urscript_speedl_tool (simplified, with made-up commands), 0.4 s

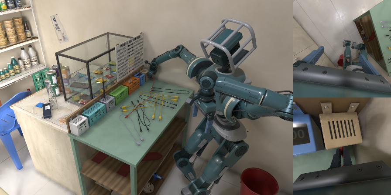R 42 973 1922, -22 88 43, 46 -29 84, 10. L 249 625 801, 0 100 0, -28 0 96, 110. Base. Camera 1800, 1 53 85, 100 -2 0

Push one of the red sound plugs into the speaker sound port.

right: speedl(in_tool([-0.024, -0.003, -0.004, 0.02, -0.11, -0.02]), a=5)
right: rq_move(203)
left: speedl(in_tool([0.000, 0.000, 0.000, 0.00, 0.00, 0.00]), a=5)
left: rq_move(0)
set_base([0.000, -0.001, 0.002])
